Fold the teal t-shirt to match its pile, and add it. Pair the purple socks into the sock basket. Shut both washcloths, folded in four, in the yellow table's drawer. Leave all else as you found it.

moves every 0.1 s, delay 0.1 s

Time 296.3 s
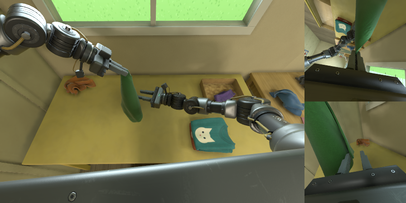C558 R481649350405511530530500595030e595610300 L475594336574567506487507599003e373558298 E494557

R496500501
R499500500
hold
hold
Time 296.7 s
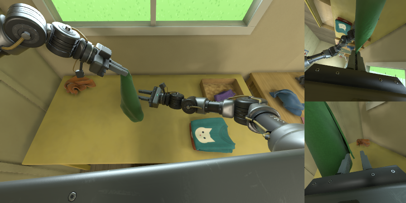C558 R479649351405511530530500595030e593611301 L475594336574567506487507599003e373558298 E494557

hold
hold
hold
hold
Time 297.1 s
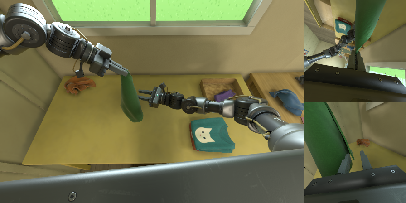C558 R479649351405511530530500595030e593611301 L475594336574567506487507599003e373558298 E494557

hold
hold
hold
R491501505
R484502510
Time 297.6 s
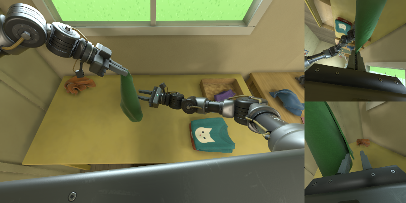C558 R479649351405511530530500595030e593611301 L475594336574567506487507599003e373558298 E494557

R485501509
hold
hold
hold
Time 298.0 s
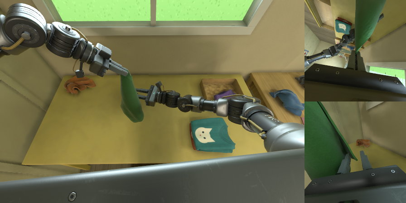C558 R475650354405511530530500595030e588612302 L475594336574567505487507599003e373558297 E494557

hold
hold
hold
hold
